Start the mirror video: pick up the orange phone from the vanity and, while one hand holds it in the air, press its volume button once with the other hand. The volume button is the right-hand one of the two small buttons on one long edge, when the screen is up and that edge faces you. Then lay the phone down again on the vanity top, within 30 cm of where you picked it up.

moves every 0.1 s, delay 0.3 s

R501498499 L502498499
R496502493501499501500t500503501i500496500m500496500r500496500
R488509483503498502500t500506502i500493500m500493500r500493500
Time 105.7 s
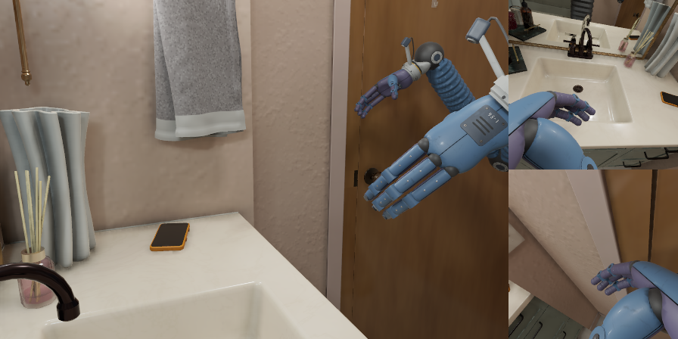C514 R592529579448555434443535574116t515473639i523611642m506611642r489611637e720579618 L554538396478564573578466553117t515527639i523389642m506389642r489389637e674566319

R479516473504498502500t500509502i500490500m500490500r500490500
R473520467505497502500t500507502i500494500m500496500r500495500
R470521465506497503500t500518505i499488501m500493500r500496500e480495506
R469522464507497503500t500501500i500499500m500498500e477493508
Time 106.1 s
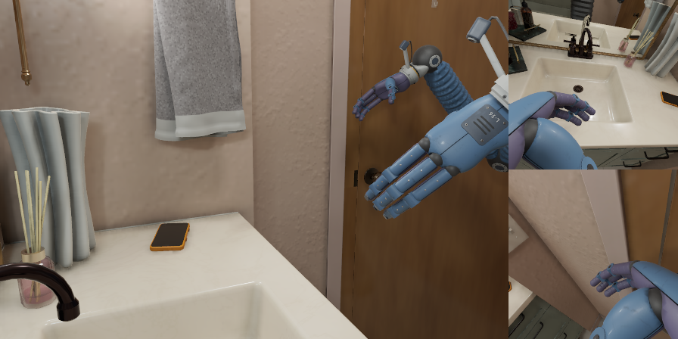C514 R587534573449556435440531574110t515479641i523604642m506604642r489605637e716579618 L555538396478564573578466553117t515527639i523389642m506389642r489389637e675566319

R469522464507496503500t500509501i500496500m500497500e472493507
R468521464507496503500t500493497i501504499m500501500e468492507
R468521465507496503500e465491506
R467520465507496502500i500503500e461489506
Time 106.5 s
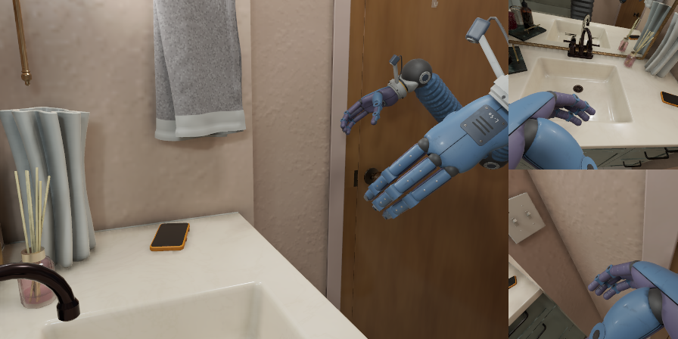C514 R573545557450561438435521573095t515488643i523597643m506599642r490601637e706576621 L555538396478565573578466553117t515527639i523389642m506389642r489389637e674566319

R466520465507496502500e457487505
R465519466508496502500t500499500e454486504
R465519466508496502500e452486501
R464518467508496502500e450487497
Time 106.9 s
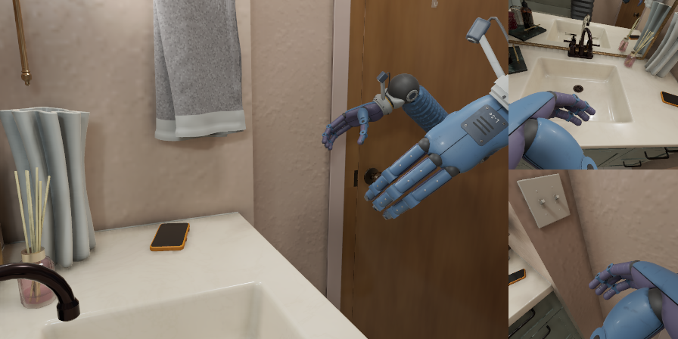C514 R558555542452565442430512571101t515484641i523600642m506600642r490601637e689571624 L555538396478565573577466553117t515527639i523389642m506389642r489389637e675566319

R463517467508496502500e449489492
R462517467509496502500e449494486
R461516468509496501500
R461515470509495501500
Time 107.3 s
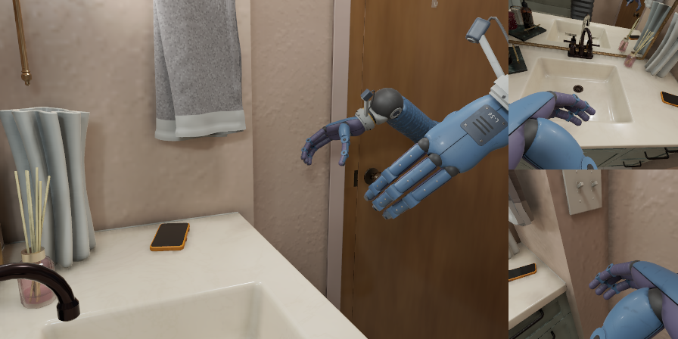C514 R542564528454571447426501567102t515483641i523600642m506600642r490601637e668565623 L555538396478565573577466553117t515527639i523389642m506389642r489389637e675566319

R461514470510495501500
R460514470511495501500
R458512470511495500500e457512461 L501498500
R456511470511495500500e457509460
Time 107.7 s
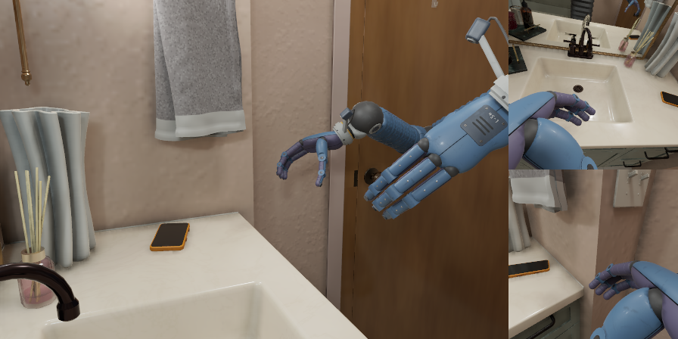C514 R524572516456578455421491561102t515483641i523600642m506600642r490601637e648568612 L554538396478565573578466553117t515527639i523389642m506389642r489389637e675566319

R455510471512496500500e458507458
R454510473513496500500e460504456
R453507474513495499500e460500456 L502498499
R452506475513495499500e460496455
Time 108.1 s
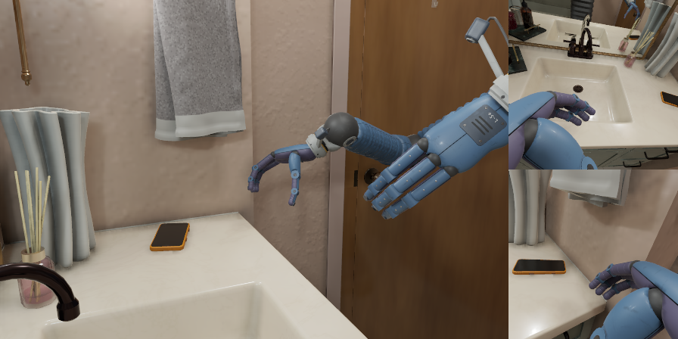C514 R505579504460585466417482553102t515483641i523600642m506600642r490601637e630571596 L554539396478565573577466553117t515527639i523389642m506389642r489389637e674566319

R451505477515495499500
R450503478515495498500
R450501480515495497500
R451499483516495497500e463480452
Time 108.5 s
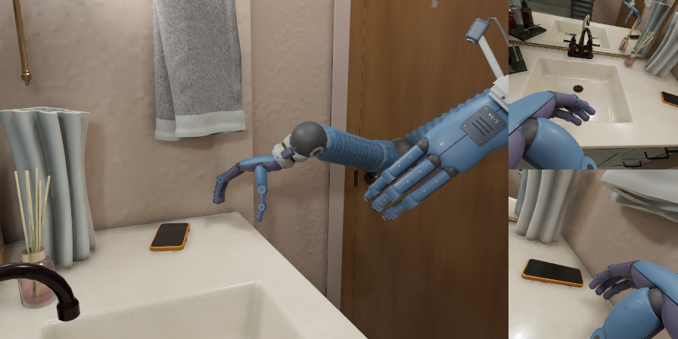C514 R484584494464591482413474541102t515483641i523600642m506600642r490601637e613570577 L554539396478565573577466553117t515527639i523389642m506389642r489389637e675566319

R456497486515496498500e467478455
R462495489513497498500e473480459
R474495493509498498500
R489496497504499500500
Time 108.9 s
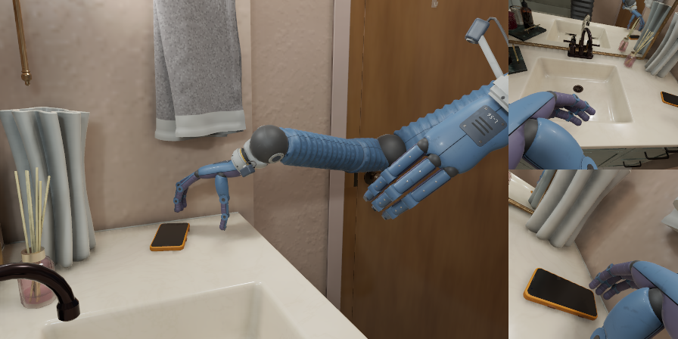C514 R463585488469595501409470528102t515483641i523600642m506600642r490601637e598562558 L554539396478565573577466553117t515527639i523389642m506389642r489389637e674566319

hold
hold
R501497500500500500500
hold
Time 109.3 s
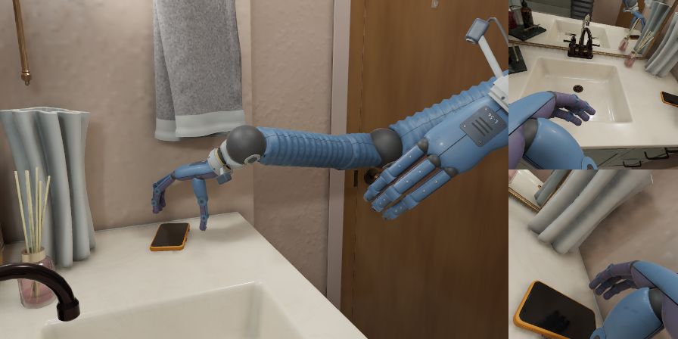C514 R456585486470595508408469524102t515483641i523600642m506600642r490601637e593558551 L554539396478564573578466553117t515527639i523389642m506389642r489389637e674566319

R501498499
R502498499
hold
R503496499
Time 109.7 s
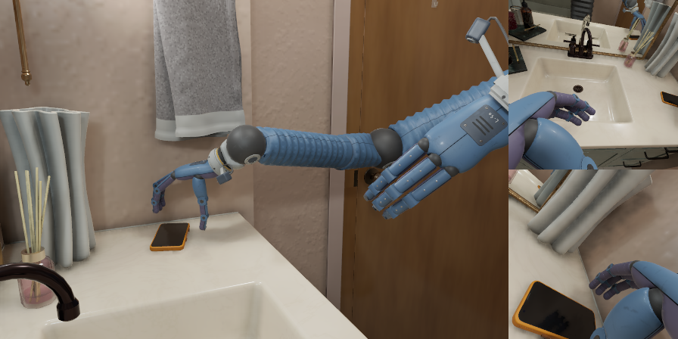C514 R456585486470595508408469524102t515483641i523600642m506600642r490601637e593558551 L554539396478564573578466553117t515527639i523389642m506389642r489389637e674566319

R503496499
hold
hold
R501487500
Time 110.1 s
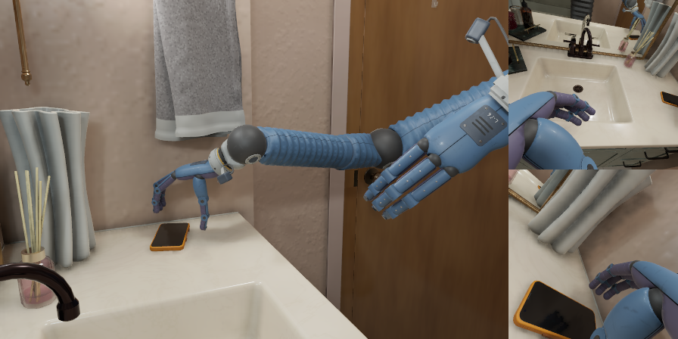C514 R456584486470595508408469524102t515483641i523600642m506600642r490601637e593558551 L554538396478564573578466553117t515527639i523389642m506389642r489389637e674566319

R501477499500500499500
R498478497498500496500
R493487494496499492500
R489500493495499488500
R488510492494500486500
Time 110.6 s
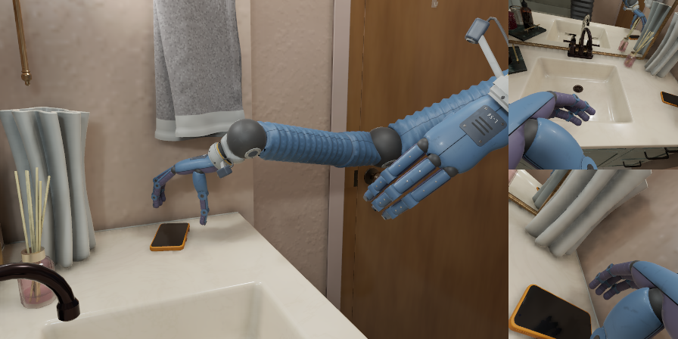C514 R456579486472596507407471524102t515483641i523600642m506600642r490601637e591555550 L554538396478564573578466553117t515527639i523389642m506389642r489389637e674566319

R488517492494500486500
R489519492495500488500
R494520494497500492500
R499520497498500497500
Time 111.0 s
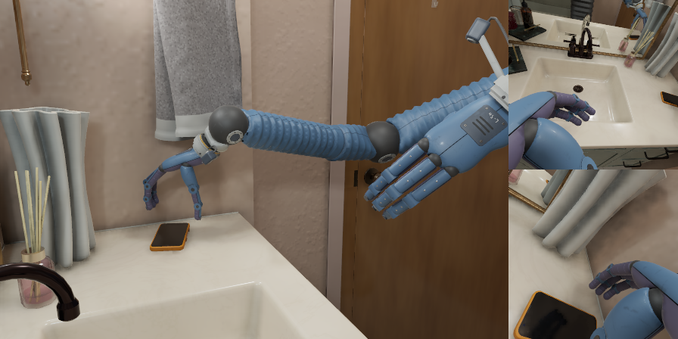C514 R452581483490600499404491525102t515483641i523600642m506600642r490601637e586550538 L554539396478564573578466553117t515527639i523389642m506389642r489389637e674566319

R501516500
R501512501 L502498500
R501505500
hold
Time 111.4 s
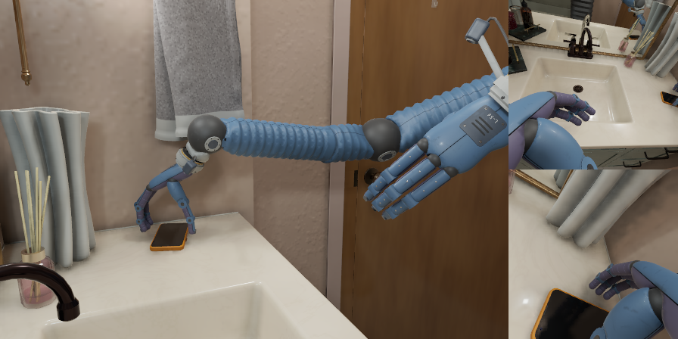C514 R450591481501600494403502525102t515483641i523600642m506600642r490601637e585549532 L554539396478564573578466553117t515527639i523389642m506389642r489389637e674566319

R502498499
hold
R503498499500499500500
R510498501500497500500e501501506
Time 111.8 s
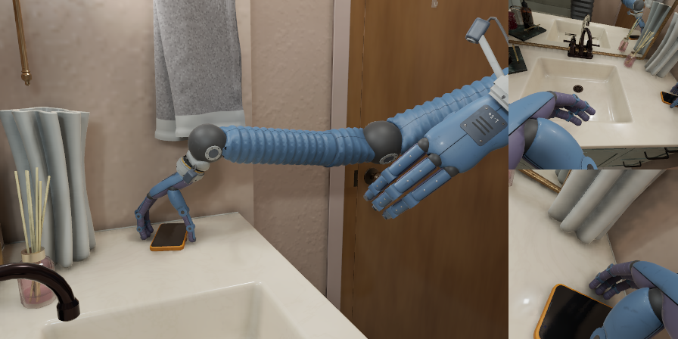C514 R449594481500600494403502525102t515483641i523600642m506600642r490601637e585550532 L554538396478564573577466553117t515527639i523389642m506389642r489389637e674566319

R518498503500494500500
R526498505500491500500
R532498505500489499500
R537498507499487499500
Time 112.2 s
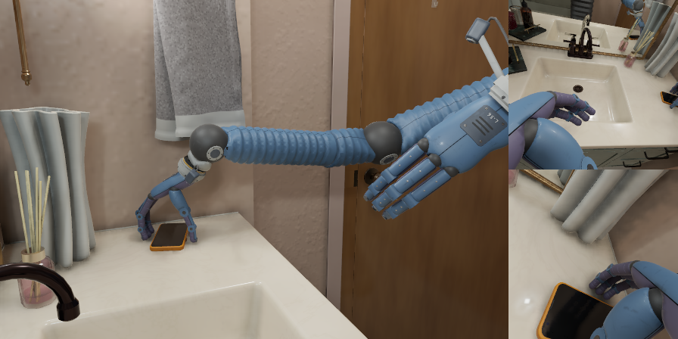C514 R452594481500600495402501522102t515483641i523600642m506600642r490601637e587552537 L554538396478564573578466553117t515527639i523389642m506389642r489389637e674566319

R541498508498485499500
R544498509498484499500
R545498509498483499500m500498500e521509542
R544498509497483499500e521505541
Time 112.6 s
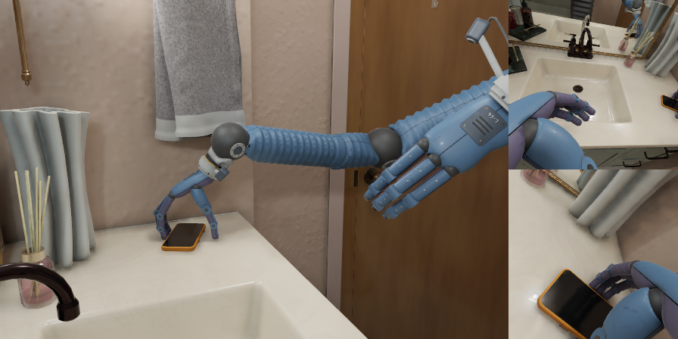C514 R466594484501600494400501504103t515483641i523600642m506601642r490601637e595560554 L554538396478564573578466553117t515527639i523389642m506389642r489389637e675566319

R543499509496484499500m500499500
R541499509496485501500
R538501510496488505500
R530504509495493509500
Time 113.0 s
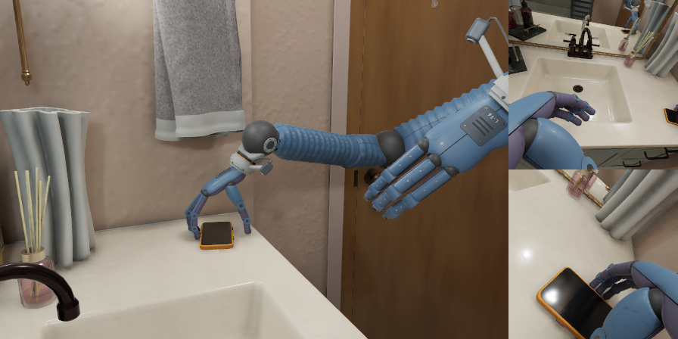C514 R485594488503600492402501479102t515483641i523601642m506600642r490601637e605563573 L554539396478564573578466553117t515527639i523389642m506389642r489389637e674566319

R521506506494497513500
R510507503494500514500
R502506500494500514500
R498504498495500512500
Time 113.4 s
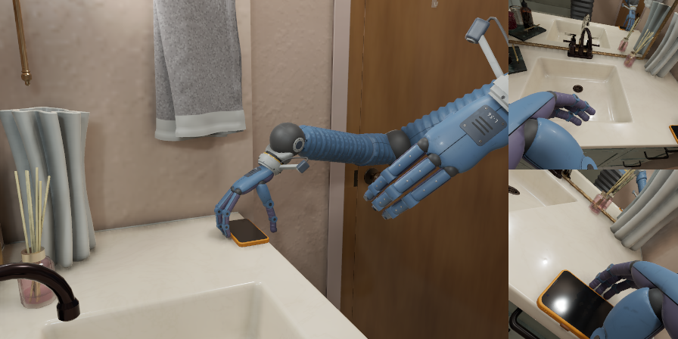C514 R499596491493599486407489465102t515483641i523600642m506600642r490601637e618566588 L554538396478564573578466553117t515527639i523389642m506389642r489389637e675566319

R498503498496500510500
R499501498497500506500 L502498499
L502498499
R501497500500500501500
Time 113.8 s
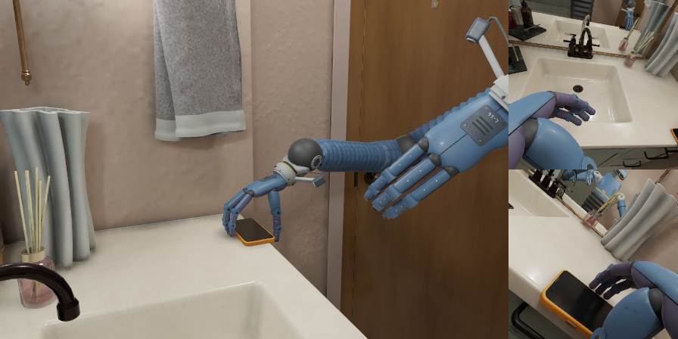C514 R498598491475594478411468467102t515483641i523600642m506600642r490601637e626572591 L554539396478564573578466553117t515527639i523389642m506389642r489389637e674566319

hold
R501498500t500502500i500499500m500498500r500498500
R499499503500498500500t500505501i500496500m500495500r500495500
R498499506500496500500t500504502i500496500m500495500r500495500
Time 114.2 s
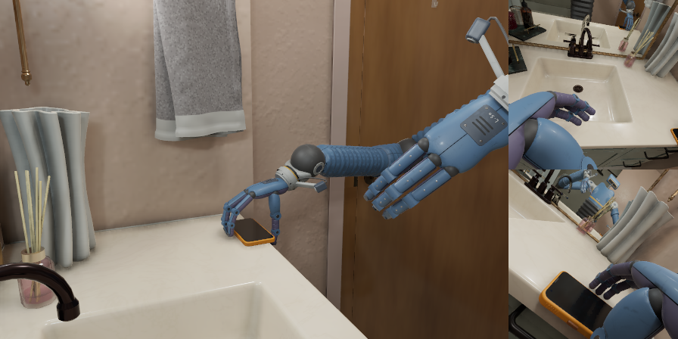C514 R498599491471593476413464467102t515483641i523600642m506600642r490601637e627572591 L554538396478564573578466553117t515527639i523389642m506389642r489389637e675566319

R499497505t500503502i500496500m500495500r500495500
R500497502i500495500m500495500r500495500
Rt500501500m500495500r500495500
Rt500502500i500495500m500495500r500495500
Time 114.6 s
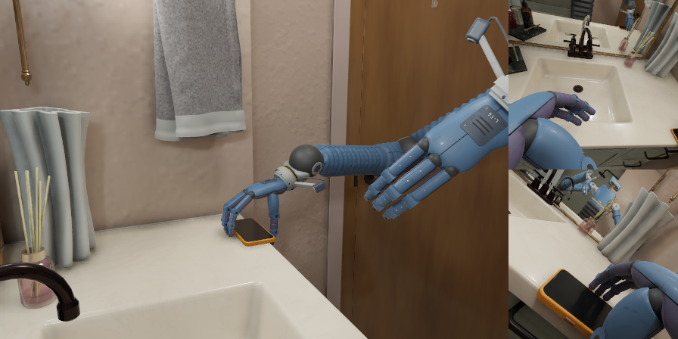C514 R497599493472593475414464464094t515487643i523596642m506595642r490596637e626570593 L554538396478564573578466553117t515527639i523389642m506389642r489389637e675566319

Rt500505498i500495500m500495500r500495500
Ri500495500m500495500r499500500
Rt500505498i500495500m500495500r500502500
Rt500501500i501500500m500495500r500502500
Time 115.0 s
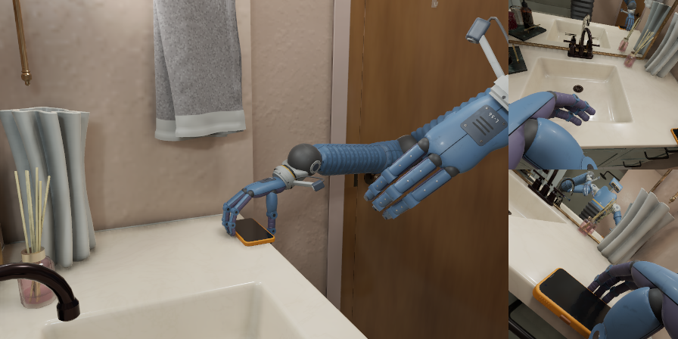C514 R497599493472593475414464464087t515489644i523590642m506591642r490589637e626570593 L554538396478564573578466553117t515527639i523389642m506389642r489389637e675566319

Rt500502501i500500499m499500500 Lt513491503i500494498m500498500
Rt500506502i500497500m500499500 Lt546464503i501480492m500483499r499493499
Lt570426486i503462480m499467495r498481495
Rm500498500 Lt557396460i503462476m498455486r495469490
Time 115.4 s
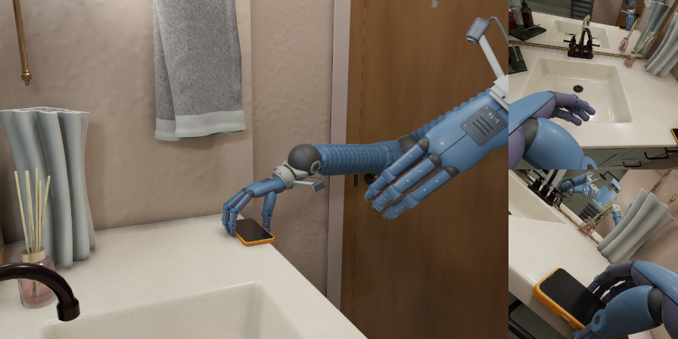C514 R497599493471593475414464464088t515488641i523591642m506591642r489591637e626570593 L554538396478564573578466553117t518525640i523388642m506389642r489389637e675566319

Rt500504501 Lt506390445i502479485m498458478r494460479
Lt479426459i501488489r495474485
Lt474465481i501493493m500491492r497486489
Lt487493498i497504504m500505504r499495495
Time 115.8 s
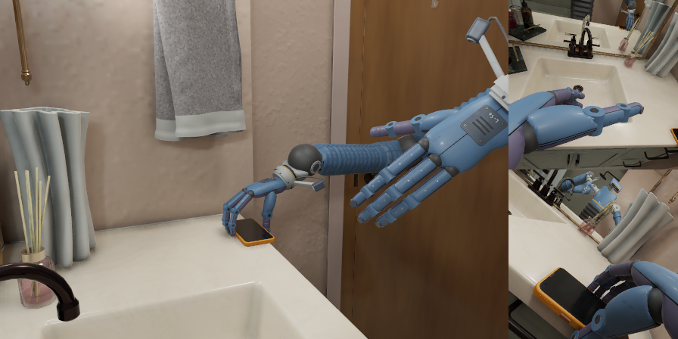C514 R497599493471593475414464464086t515490642i523591642m506591642r489592637e626570593 L554538396478564573577466553060t593417604i526346618m504340629r485355627e675566319

Lt495511509i490537526m499542524r500517513
Ri499496500 Lt490529515i488578535m500606512r504577523
Lt478546512i492597521m502621468r508620488
Lt462555499i498576503m503586440r508602445
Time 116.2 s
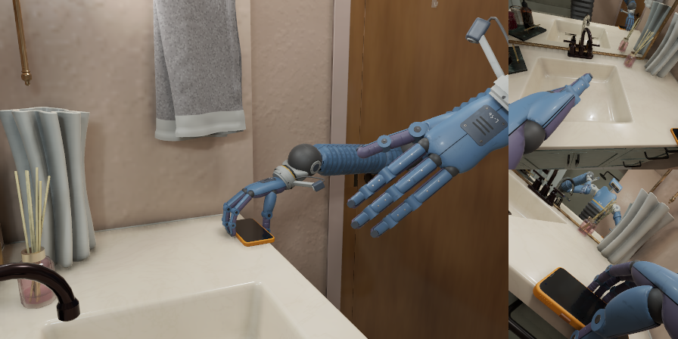C514 R497599493471593475414464464086t515490641i523591642m506591642r489592637e626570593 L554538396478564573577466553023t565385588i523352624m504343630r482344618e675566319

Ri500496500 Lt468541493i500535496m503530451r505549437
Lt479524492
Lt493507495i500504499m500501496r501501490
Lt497504498m500501497r500499494
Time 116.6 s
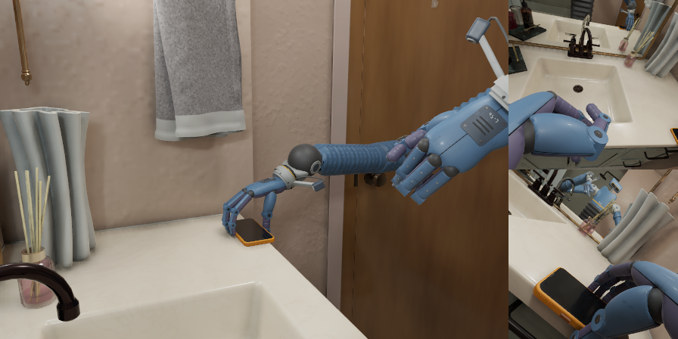C514 R497599493471593475414464464086t515490641i523591642m506591642r489592637e626570593 L554538396478564573578466553000t530443595i515451644m506465589r491469584e675566319

Rt500514503i499489499m500494500r500497500 L501498500i501505498r500499496
R501489497499501498500t500528505i499481498m500490499r500495500 L497500508497500503500i501504498m500500497
R501478493498504496500t500536505i499476497m500487499r500494500 L492502518494499506500m500500498
R500472488497507493500r500494500 L487503527491499509500
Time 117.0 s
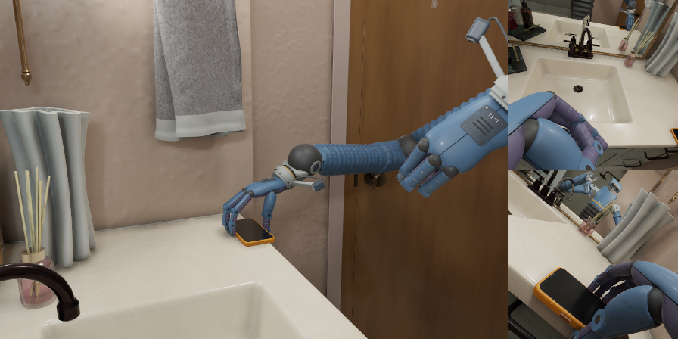C514 R497599493471593475414464464086t515491642i523591642m506591642r489592637e626570593 L554538396478564573578466553000t522452590i515455643m507466583r491468571e674566319

R499473484496509490500r500493500 L484504532488499511500m500500499
R499475482495511488500i498475497m500487498 L483505533487499512500
R499478481494512488500t502532504 L483504533488499513500e483501519
R499481481494512488500 L484504532488500513500e484501518
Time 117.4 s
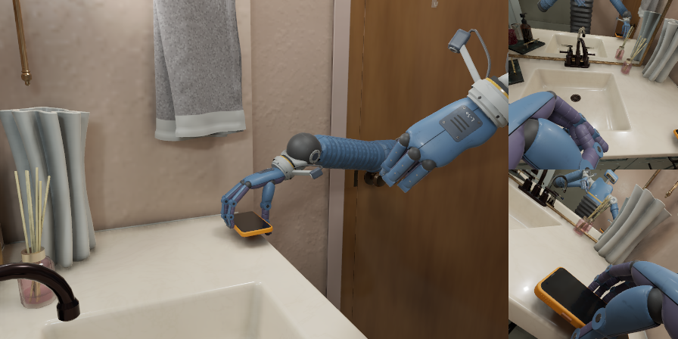C514 R497590488479594473408472474082t514494643i523591642m506591642r489592638e621570588 L548541406469570564580483558000t522453590i516458642m507466581r491468571e669567325

R499482480495511488500 L485504532488501513500e485502519
R499484480495511488500 L485503532488501513500e486502520
R499485481495512489500 L485502530488502513500e487501519
R500486482494512489500 L486502529489503513500e488501517
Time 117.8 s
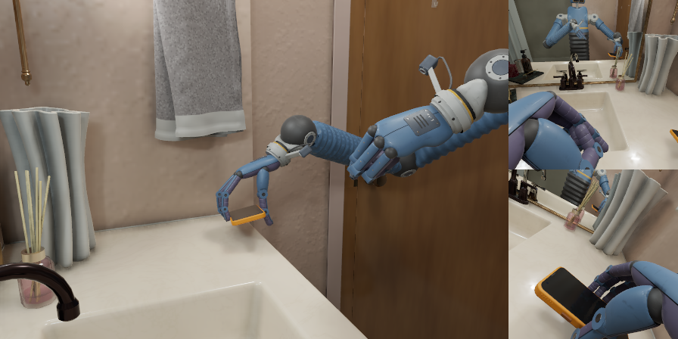C514 R496583480492594467401489493081t515494643i522591642m506591642r489591638e614572576 L539544420455574550581509558000t522453590i516458642m507466581r491468571e662567332

R500487481494511488500 L487503527489503513500e490502516
R499487481495511488500 L487501525489504513500e491501514
R499487481495512488500 L487500523489505513500e492500512
R500489481494512488500 L488501523489506513500e492500512
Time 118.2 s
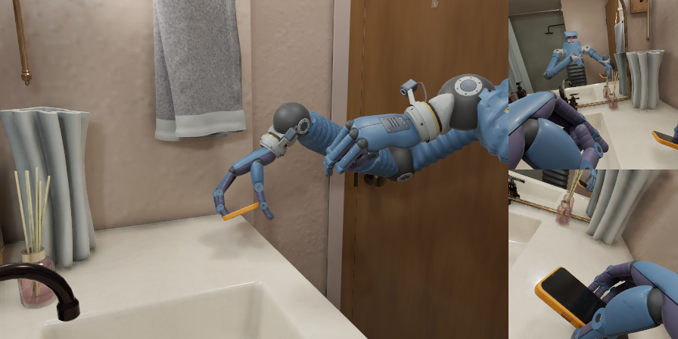C514 R496578471502591459401507511081t515494643i522591642m506591642r489591638e608572565 L532546432443572539579535551000t522453590i516458642m507466581r491468571e657567340

R500489481494511488500t501531504r501493499 L488502523489507512500e492500512
R500488481495511488500 L486504523489507512500e492500513
R500489481495512488500 L484506523490506512500e492501515
R500490482495511489500 L481511523491506512500e492503518
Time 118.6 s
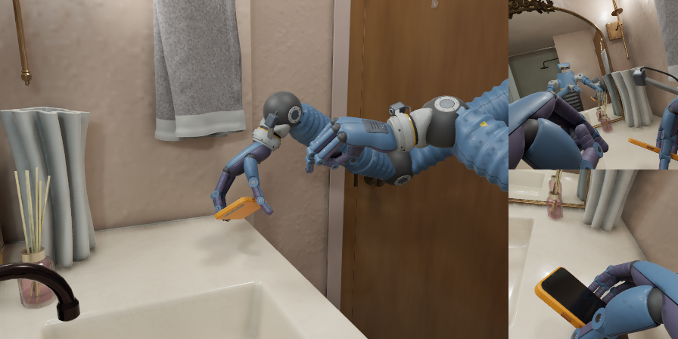C514 R496574463511586450407527526081t515494643i522591642m506591642r489591638e602571553 L525547442433567532574557536000t522453590i516458642m507466581r491468571e653566344

R500491484495510490500 L478516521491505510500e492504521
R500492487496508492500 L480518516494503507500e493506521
R501493489497506494500t501529503i499475497 L485516510497502504500
R502495494499504496500 L492510505
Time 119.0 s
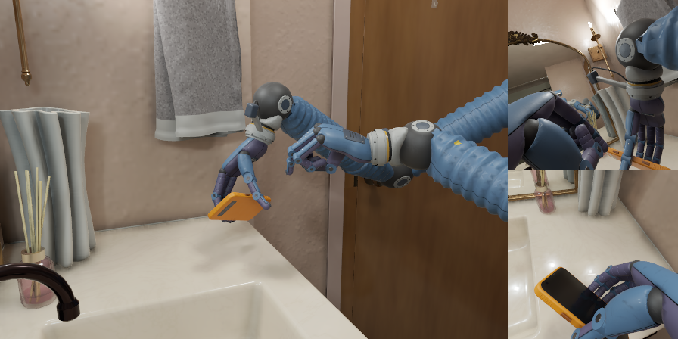C514 R495570455516579441419545538081t515495643i522591642m506591642r489591638e598570542 L515552452425560529566572520000t522453590i516458642m507466581r491468571e650567351

hold
hold
hold
R501498499
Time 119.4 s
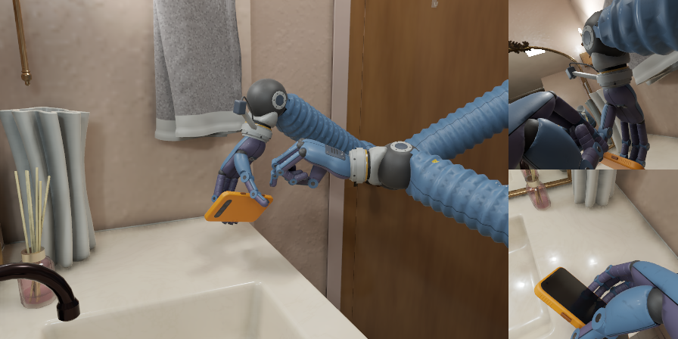C514 R495569451518576438425551542082t514493642i523591642m506591642r489591638e597569538 L510557455424558528564575517000t522453590i516458642m507466581r491468571e649569355

hold
L502497499
R500497500 L502496499
L502496499
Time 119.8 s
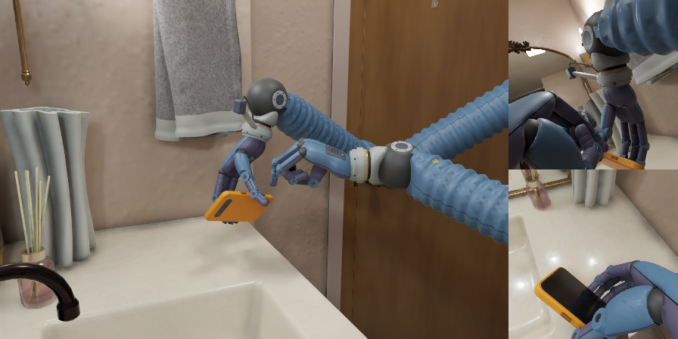C514 R495569451518577438425551542082t514493642i523591642m506591642r489591638e597569538 L510557455424558528564575517000t522453590i516458642m507466581r491468571e649569355

R501497499t501529504 L502497499
hold
hold
L498502500
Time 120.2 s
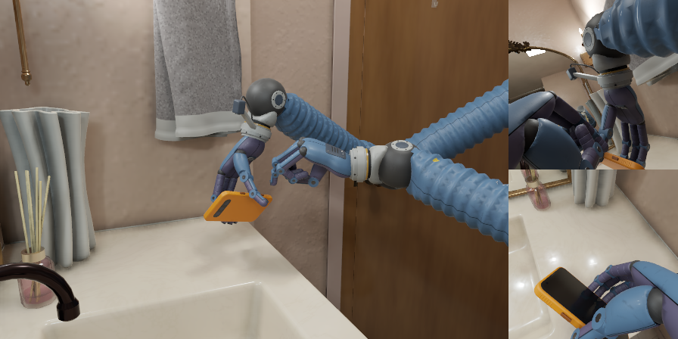C514 R495569451518577438425551542082t514493642i523591642m506591642r489591638e597569537 L511556455424558528564575517000t522453590i516458642m507466581r491468571e649568355

L494505500
L492507501
L493507501
L494507501
L495506500
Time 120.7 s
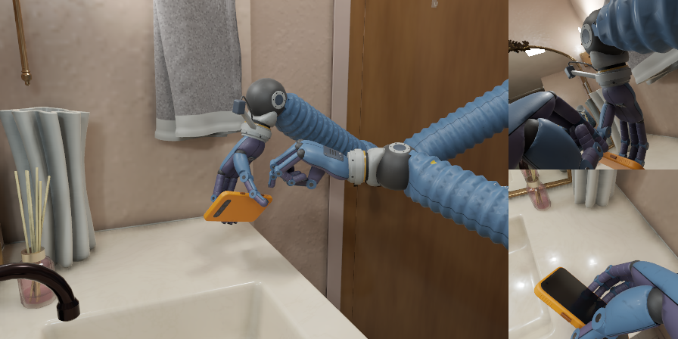C514 R495569451518577438425551542083t514493642i523591642m506591642r489591638e597569537 L509558455424558528564575517000t522453590i516458642m507466581r491468571e649569357

L497504501
L498503501e497499506
hold
Rt503527504m499486498r500493500 L499501500
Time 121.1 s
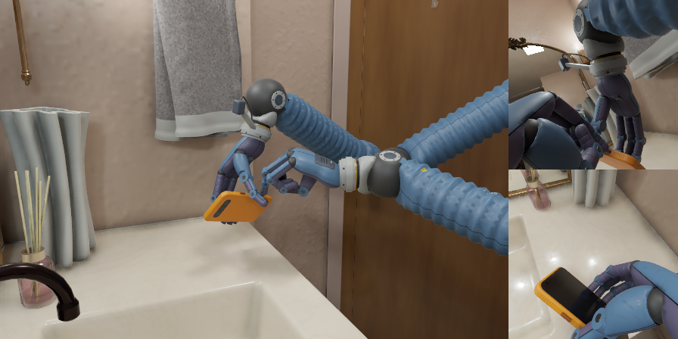C514 R495569451518577438425551542082t514493642i523591642m506591642r489592638e597569537 L505562456424558529564575517000t522453590i516459641m507466581r491468571e648570360

hold
Li499498502
L501500500
Rt504526504 L504496498i499497502
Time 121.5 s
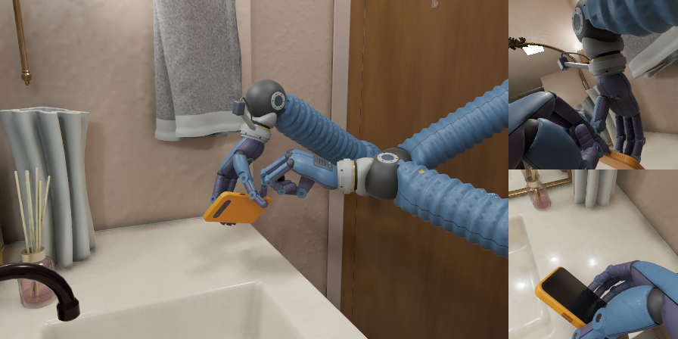C514 R495569451518576438425551541082t513495643i523592642m506592642r490593638e597569538 L505562456424558529564575517000t522453590i516460641m507466581r491468571e648570360

R503496500500500501500 L508492496501500499500i499496502
R503498504502497504500 L511488494502499499500
R503501509504494507500 L512485492502499499500i500499500
R503503513505491509500 L513484488503499497500i500501499e501493487
